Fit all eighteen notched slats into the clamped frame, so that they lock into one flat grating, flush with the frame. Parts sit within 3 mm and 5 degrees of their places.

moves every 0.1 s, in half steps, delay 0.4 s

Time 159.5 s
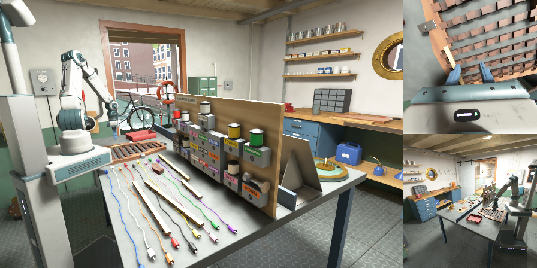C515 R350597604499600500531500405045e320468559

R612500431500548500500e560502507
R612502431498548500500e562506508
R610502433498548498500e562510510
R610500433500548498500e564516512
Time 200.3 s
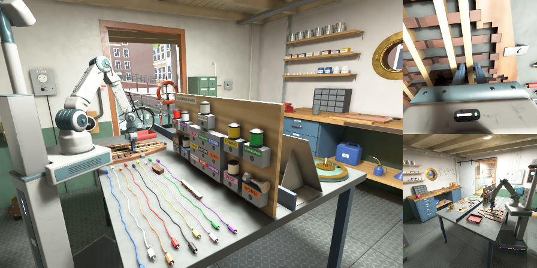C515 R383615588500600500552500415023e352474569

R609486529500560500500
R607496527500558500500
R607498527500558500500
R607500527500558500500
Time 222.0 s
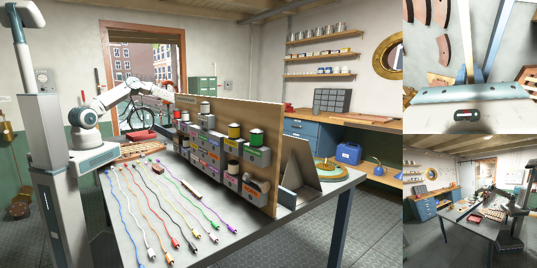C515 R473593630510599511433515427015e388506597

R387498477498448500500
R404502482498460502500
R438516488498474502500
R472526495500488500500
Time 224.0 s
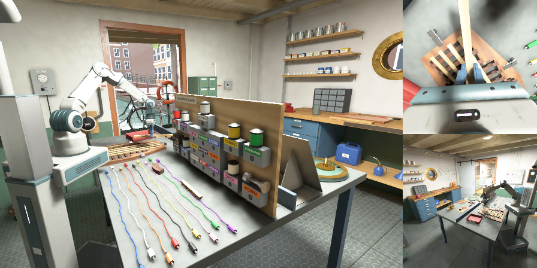C515 R410595605500600500508500400015e349485573

B461500522
B474500516
R502502502 B488500508
hold
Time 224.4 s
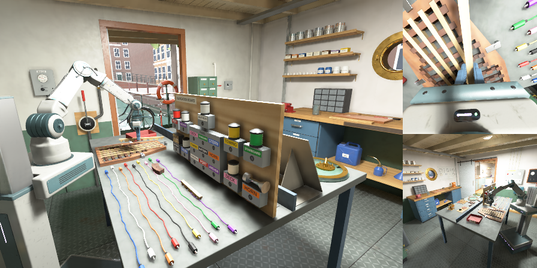C515 R394595589500600500517500401015e335485549

R502502502
hold
hold
hold
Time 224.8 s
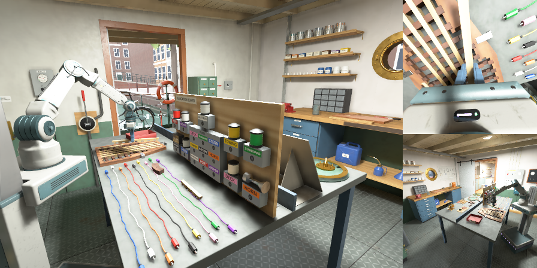C515 R387595579500600500521500402015e330485537

hold
hold
hold
hold
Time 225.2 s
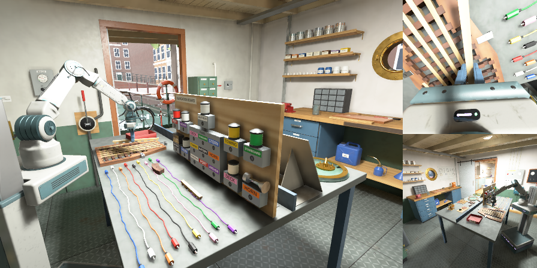C515 R387595580500600500521500402015e330485537

R484510490500492500500
R469522477500482500500
R447532461500468500500
R435536452500460500500
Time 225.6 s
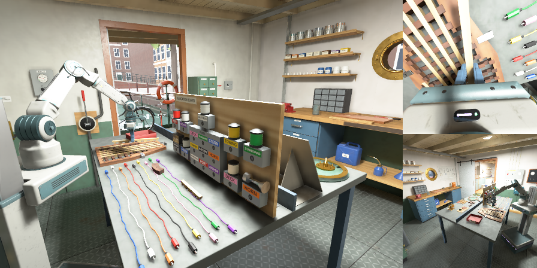C515 R387595580500600500522500402015e329485537

R439542456500462500500
R455546469500470500500
R476544483498484502500
R492534494
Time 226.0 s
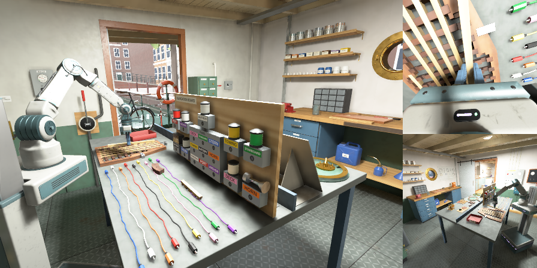C515 R381599576500600500533500406015e328483535

R500520500500500500500
R500512500
R500506500
R502504500
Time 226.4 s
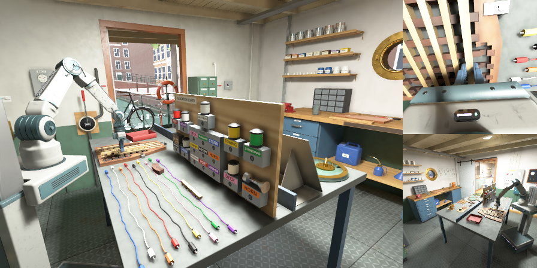C515 R371608569500600500553500415015e328481534

hold
hold
hold
R500500500
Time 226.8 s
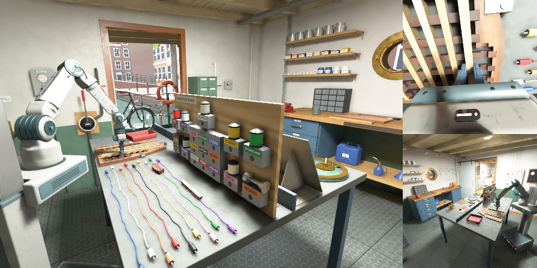C515 R371612569500600500553500415015e329483536

R500504502
R500508502
R500510502
R500510502
R500510500
R500512500
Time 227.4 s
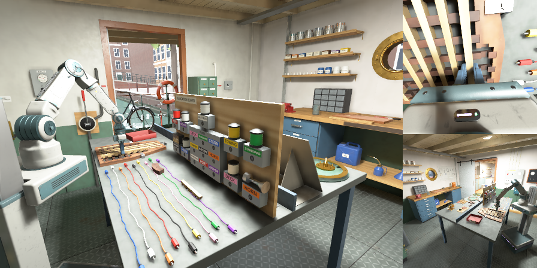C515 R371612569500600500553500415015e329484536

R500512500
R500512500
R500512500
R500512500
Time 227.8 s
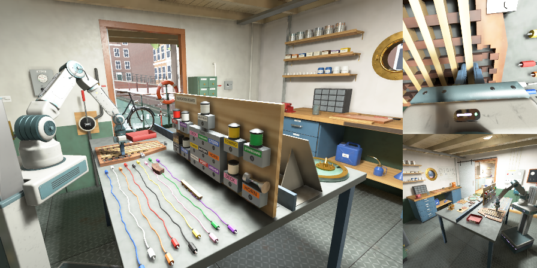C515 R371615569500600500553500415015e330485537

R500512500
R500512500
R500512500
R500500500500500500500
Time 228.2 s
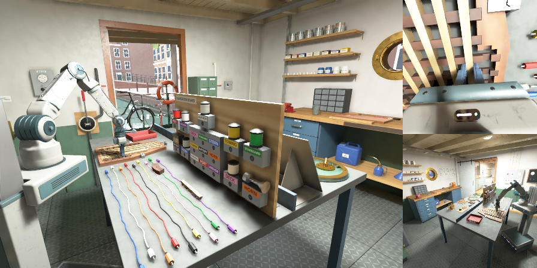C515 R371617569501600500553500415015e330486538

hold
hold
hold
hold
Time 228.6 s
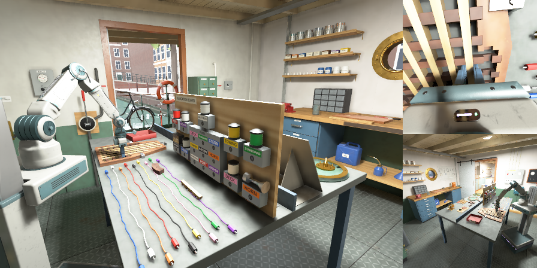C515 R371618569500600500553500415015e331488539

hold
R500500500500500500510
R500500500500500500508
hold
R500482500
R502456498
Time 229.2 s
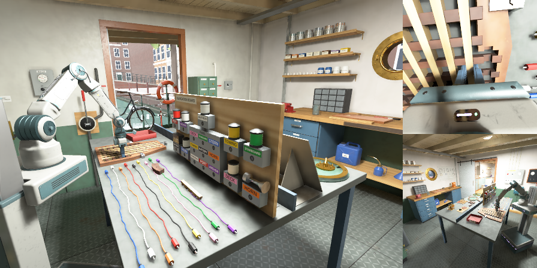C515 R371618569500600500553500415015e331487539

R512426488500504500500
R529408475500510500522
R553414451500518500500
R578438428500528500500
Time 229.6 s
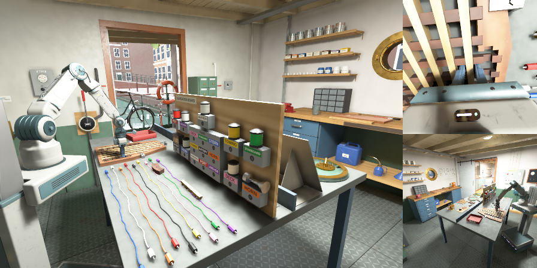C515 R371618569500600500553500415023e331487539

R594466414500534500500
R600486408500536500500
R600498406498538500500e558504491
R600500406498540500500e560510495
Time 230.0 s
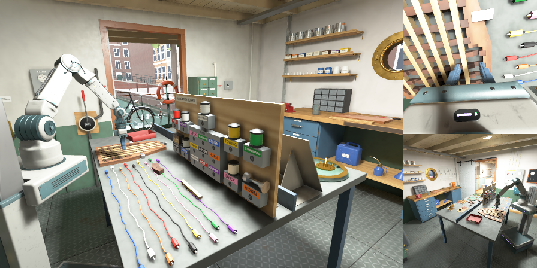C515 R375603566500600500549500413045e330477529

R600500408500540500500e564512494
R600500406500540498500
R602500407500542498500
R600500408500542500500
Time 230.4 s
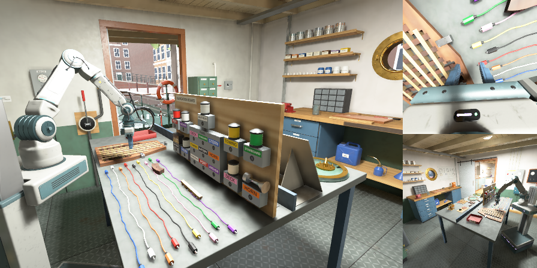C515 R395596548500600501527501404045e341474524

R600502408500542500500
R602502407498542500500
R602500407498544500500
R600500408500542500500
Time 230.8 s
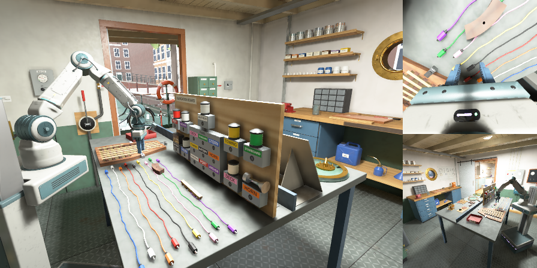C515 R418596527500600500494500400045e355477523

R600500406500542498500e579546474
R600500406500540498500e579552470
R600500408500540498500e581556462
R602500407500538498500e581558454
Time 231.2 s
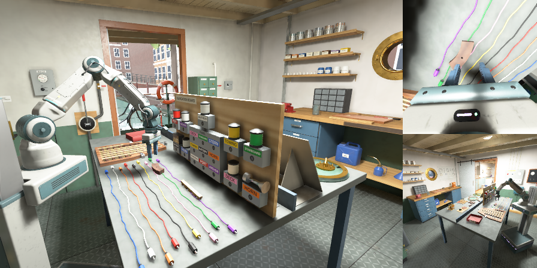C515 R437596510499600500468500405045e372484520

R602500407500538500500
R600500408500536500500
R592502414500530498500
R580502426500524498500
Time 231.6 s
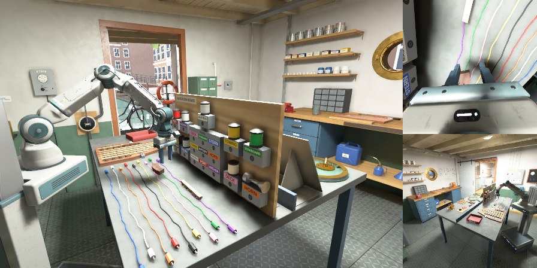C515 R461596489500600500438500421045e388494513

R557504447500518498500
R533510471500510498500
R514512488500504498500
R504512496
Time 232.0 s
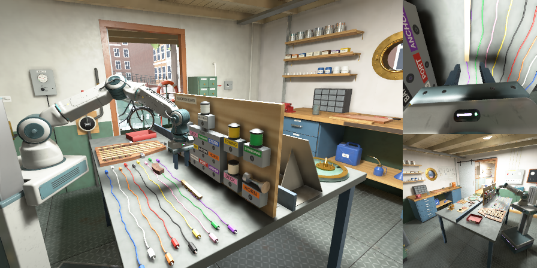C515 R481596470499600500421499439045e405507500

R502508500
R500506502
hold
hold
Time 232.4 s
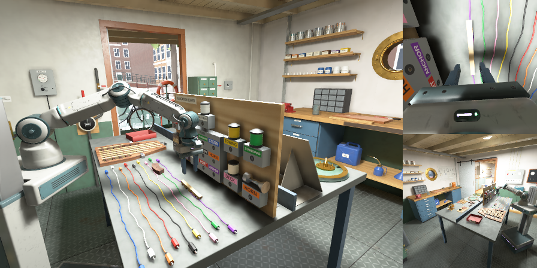C515 R489598462500600500416500446045e411514492

hold
R498520490500500500487
R498540482
R498562480
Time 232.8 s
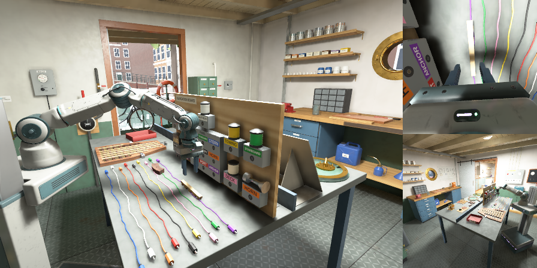C515 R490599462500600500416500446045e411515492

R500568486
R498562492
R500544496
R500528500
R500516500e502516506
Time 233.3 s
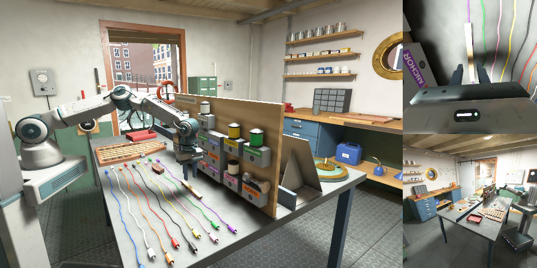C515 R490605460500600500416500446032e413518491

R500508500e502512506
Re502506502
hold
R500498500500500500468
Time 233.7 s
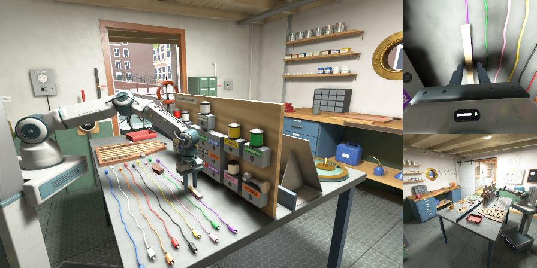C515 R490617459500600500416500446032e415524490

hold
hold
hold
hold
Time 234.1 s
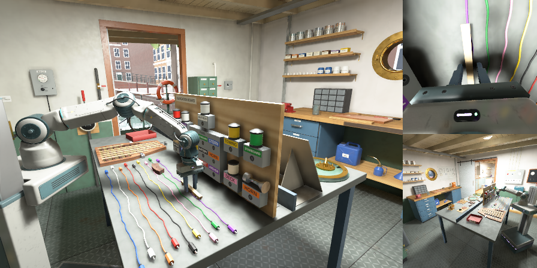C515 R490618459500600500416500446032e415525490

hold
R500476500
R496448502
R478424517500492500500
R453422539500484500500
R424444562500476500500
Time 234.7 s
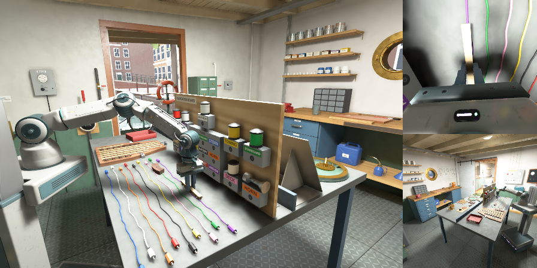C515 R490618459500600500416500446015e415525490

R404472578498470502500
R394492585498464502500e426430574
R392498587500462502500e424436566
R392500585500462502500
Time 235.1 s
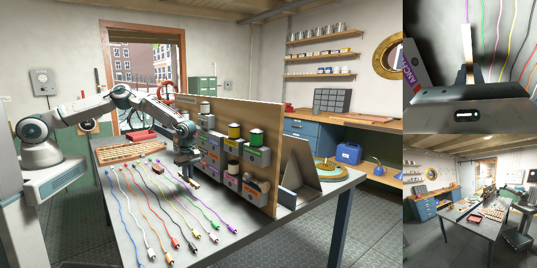C515 R485605462501600500419501442015e410514495

R392500585500460502500
R394500585500458502500
R394498585500458502500
R394498585500458500500
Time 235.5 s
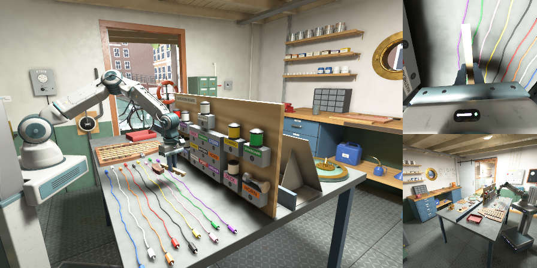C515 R465601479501600500435500424015e395498509

R394500585500458500500
R394500585500456502500e419462520
R394500585500456502500e420468518
R394500585500458502500e422470514
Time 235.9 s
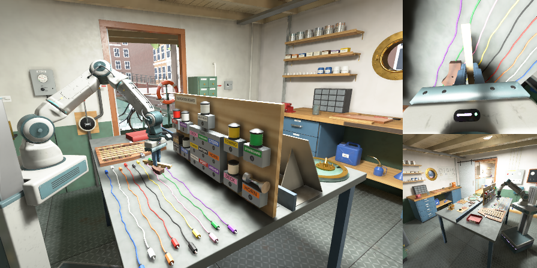C515 R443601496500600500459500409015e378486516

R394498583500458500500e424472510
R396498583500458500500
R396500585500460500500
R396500585500462502500
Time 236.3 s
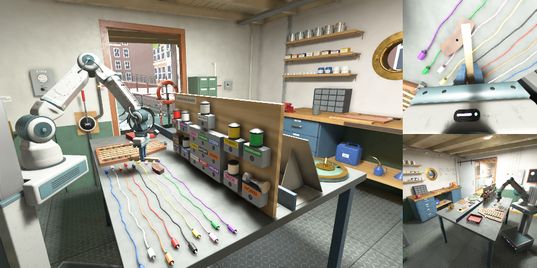C515 R423601511500600500486500401015e362478520

R396500585500462502500
R396500583500464500500
R400502582502466500500
R416518568502472500500
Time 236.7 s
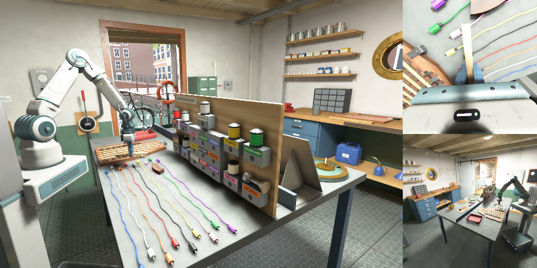C515 R398601531500600499519499402015e346473522

R437534550500478502500
R465540527500488502500
R488536510
R500526500
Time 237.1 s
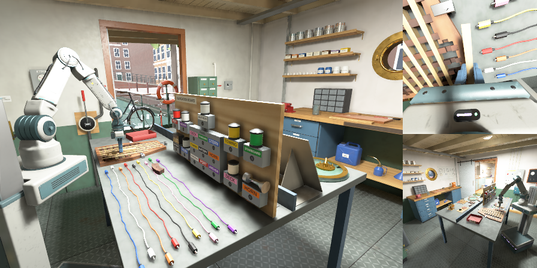C515 R377602548500600500544499410015e332471523

R502516500
hold
R500504500
hold
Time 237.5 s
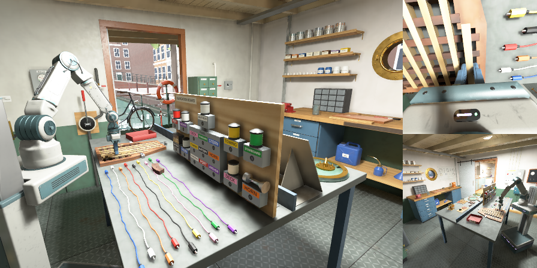C515 R368609555500600500553500415015e330476528

hold
hold
hold
R500502500
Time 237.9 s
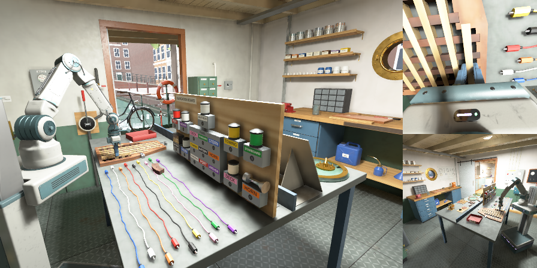C515 R368611555500600500553500415015e331477530

R500504500
R502506500
R502506502
R502508500
R500510500
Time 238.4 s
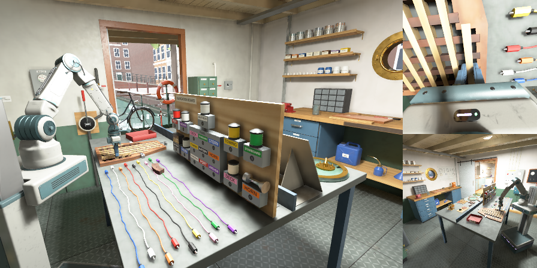C515 R368611555500600500553500415015e331477530

R500510500e498508508
R500510500
R498512500
R500512500
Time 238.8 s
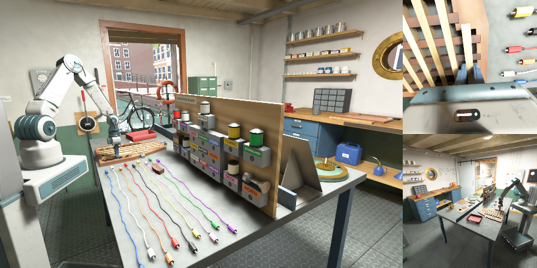C515 R368613555500600500553500415015e332478531

R500510500
R500510500
R500512498
R500512500
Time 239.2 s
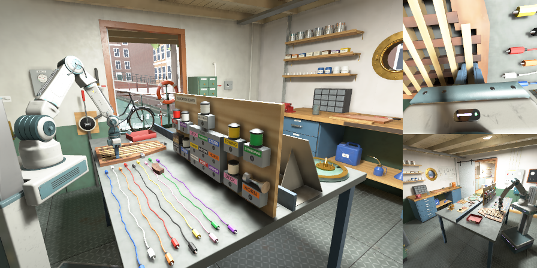C515 R368615555500600500553500415015e332480532

R500512500
R500500500
hold
hold
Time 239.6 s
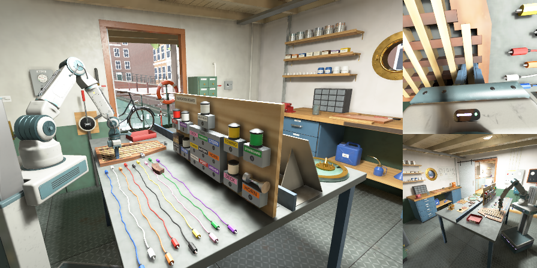C515 R368617556500600500553500415015e333481533

hold
hold
hold
R500500500500500500510
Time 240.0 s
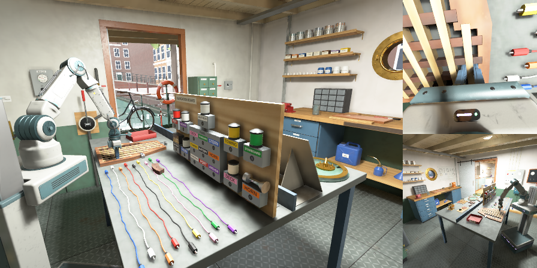C515 R368618556500600500553500415015e334481534

R500500500500500500503
hold
R502484494
R502462496
R502432500
